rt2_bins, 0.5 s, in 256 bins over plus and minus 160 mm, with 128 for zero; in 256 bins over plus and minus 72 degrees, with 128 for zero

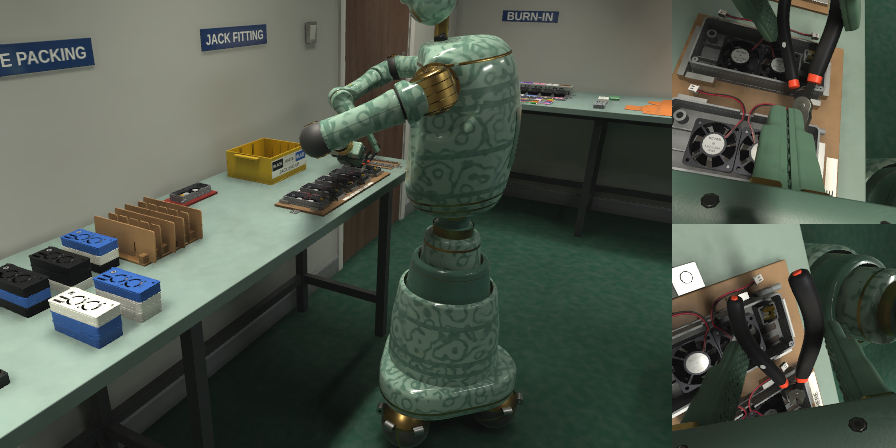R 314 -234 82, -53 10 -84, -80 27 54, 56. L 339 -150 69, -21 -74 -64, -96 27 0, 0. Base. Camera -23 1648 607, 22 -90 -38, -97 -24 0

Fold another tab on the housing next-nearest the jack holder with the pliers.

0 129 131 125 126 127 127 146 128 128 120 129 128 128 243 128 128 128
